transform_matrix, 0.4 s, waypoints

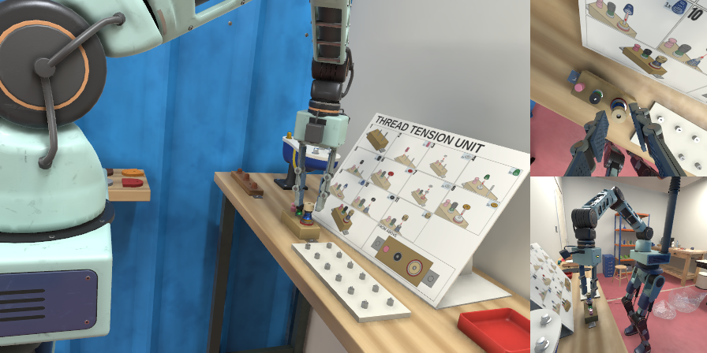R 516 347 86, 1 0 -100, 71 -70 0, 35. Base. Camera 84 -463 372, 36 90 -27, 93 -33 12
matrix: 0.702 0.712 0.009 0.516 0.712 -0.702 0.003 0.347 0.008 0.004 -1.000 0.086; gripper: 0.035
base: 0.000 0.000 0.000

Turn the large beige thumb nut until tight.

matrix: 0.703 0.711 0.009 0.516 0.711 -0.703 0.000 0.347 0.007 0.006 -1.000 0.086; gripper: 0.015
